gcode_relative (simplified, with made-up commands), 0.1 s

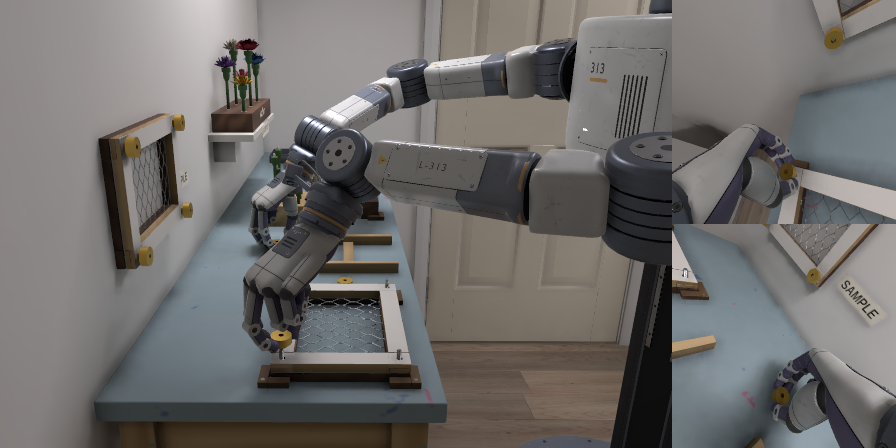R 626 -294 16, 0 0 -100, 97 24 0, 18, tips 14 28 124, 24 59 125, 6 62 125, -10 40 63, -21 39 57. L 692 139 58, 0 0 -100, -92 -40 0, 18, tips 16 -28 125, 25 -59 125, 7 -61 126, -10 -43 56, -22 -42 51. Base. Camera 781 732 399, -25 -91 -32, -96 26 0

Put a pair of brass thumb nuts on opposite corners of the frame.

T1 G91 G1 X0.0 Y0.0 Z0.9 A0.0 B0.0 C0.0 S3.2
T1 M100 (middle) 0.2 -0.9 -0.1
T1 M100 (little) 0.2 0.0 -0.9
T2 G91 G1 X0.0 Y0.0 Z0.0 A0.0 B0.0 C0.0 S3.0
